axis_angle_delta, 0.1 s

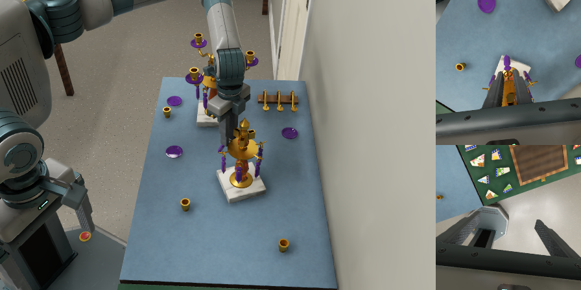R 478 -211 1180, 0 0 -100, 0 -100 0, 128. L 458 404 917, 0 0 -100, 19 98 0, 21. Base. Camera 893 -414 1821, -35 61 -71, 87 50 0

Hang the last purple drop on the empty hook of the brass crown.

right position: 0.0 0.0 0.0
left position: 0.0 0.0 0.0; gripper: 3.2
base: 0.0 0.0 0.0
